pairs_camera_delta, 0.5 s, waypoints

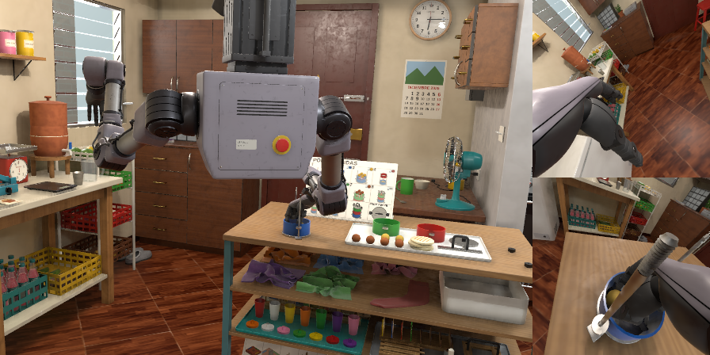R 110 195 1959, -23 97 -1, -61 -13 78, 17, tips 16 25 124, 22 69 126, 5 44 66, -12 41 59, -27 39 54. L -582 -187 1715, -4 98 18, 23 18 -96, 96, tips 15 12 123, 26 -105 124, 5 -106 125, -16 -106 122, -40 -102 103. Base. Camera 1357, 4 -98 -18

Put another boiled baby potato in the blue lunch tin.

R: position x=+2 y=-39 z=-7 grip=+6 thumb thumb_x=+0 thumb_y=-3 thumb_z=+0 index index_x=+0 index_y=+3 index_z=+0 middle middle_x=+0 middle_y=+0 middle_z=+2 ring ring_x=+0 ring_y=+0 ring_z=+2 little little_x=+0 little_y=+0 little_z=+1 | L: position x=+0 y=+0 z=+0 | base forward=+0 left=+0 turn_left=+0.0
